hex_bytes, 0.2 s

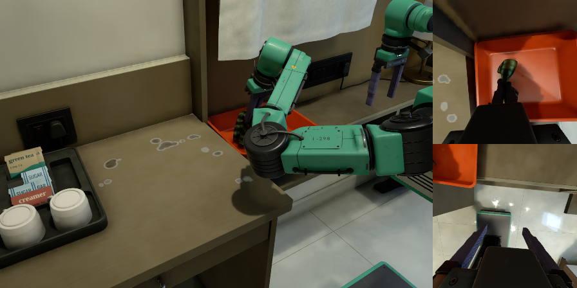R 461 464 930, 0 100 0, 85 0 52, 80. L 97 534 942, -21 94 26, 87 5 49, 6. Camera 644, 0 56 83, 100 0 0

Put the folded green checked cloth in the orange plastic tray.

8008008008008008000007C19038BB8067F27FFEF9
